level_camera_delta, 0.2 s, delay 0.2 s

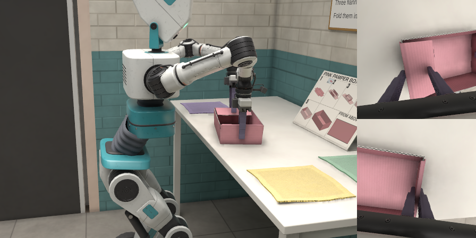R 270 497 1524, 0 100 -2, 0 -2 -100, 9. L 269 454 1791, 0 98 -19, 0 -19 -98, 64. Base. Camera 536, 0 27 96, 100 -1 0

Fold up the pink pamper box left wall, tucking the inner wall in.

R500503499497500500498 L500509501513500500496
